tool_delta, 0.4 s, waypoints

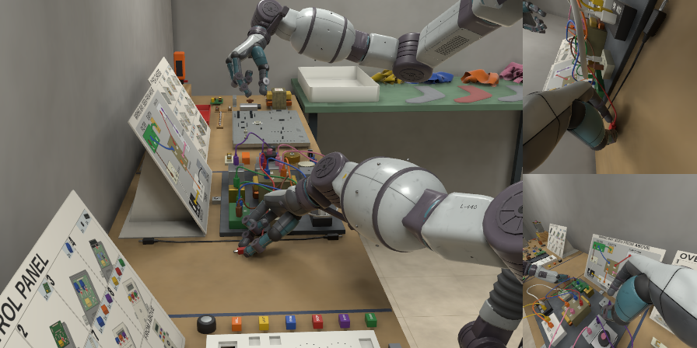R -19 331 1598, 27 82 -51, -88 0 -47, 12, tips 21 36 153, 23 81 155, 9 55 92. L -28 564 1140, -69 70 -21, 30 1 -95, 6, tips 21 -40 152, 23 -79 154, 9 -54 89. Base. Camera 582, 0 34 94, 100 0 0

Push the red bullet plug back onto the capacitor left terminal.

R501500499500500500501t500500500i500500500m500500500 L504501502499501501506t500505500i500498500m500500503 B500500500
